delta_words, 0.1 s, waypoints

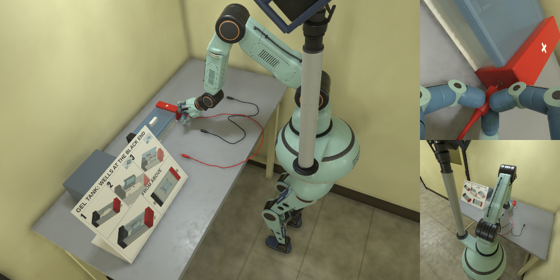R -228 1039 1124, -64 68 36, 13 -37 92, 8, tips 0 -14 132, 8 4 129, -11 7 132. Base. Camera 1078, -7 74 67, 100 9 0

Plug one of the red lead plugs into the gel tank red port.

R left 4 up 1 away 2 tipaway 3 ccw 1 tipleft 6 close 8t499515489i492496496m517485482 B501500500
